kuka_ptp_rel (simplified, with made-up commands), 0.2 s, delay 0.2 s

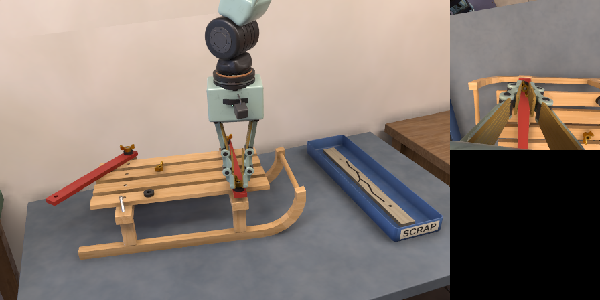R joints -19 33 120 0 26 -125, 642 208 194, 1 0 -100, 59 80 0, 16. Torso joints 146. Base. Camera -97 773 764, 72 -52 -47, -61 -79 -5

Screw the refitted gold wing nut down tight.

PTP_REL {A1 -0.02, A2 -0.10, A3 0.27, A4 0.02, A5 -0.54, A6 17.54}
GRIP(14.7)
